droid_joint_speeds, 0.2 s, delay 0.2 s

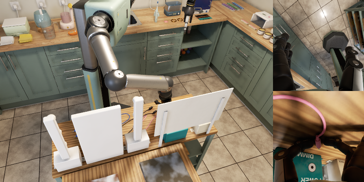R joints 68 55 -92 96 -62 -28 60, 545 -335 1, 25 -9 -96, 40 92 1, 20, tips 0 -20 129, 23 103 128, 0 18 131, -23 103 129. L joints -31 135 18 104 -59 31 -138, 501 418 276, 0 0 -100, 0 -100 0, 126, tips 0 76 145, 23 -74 147, 0 -74 147, -23 -74 147. Torso joints 829. Base. Camera 572 -1123 994, -21 69 -70, 95 30 1

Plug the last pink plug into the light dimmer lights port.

[0.00, 0.01, 0.00, 0.02, -0.01, -0.01, 0.01, 0.95, 0.000, 0.007, -0.002, 0.000, 0.000, 0.000, 0.000, -0.015, -0.001, 0.000, 0.000, 0.000, 0.00, 0.00, 0.00, 0.00, 0.00, 0.00, 0.00, 0.00, 0.000, 0.000, 0.000, 0.000, 0.000, 0.000, 0.000, 0.000, 0.000, 0.000, 0.000, 0.000, 0.000, 0.000, 0.000, 0.00]
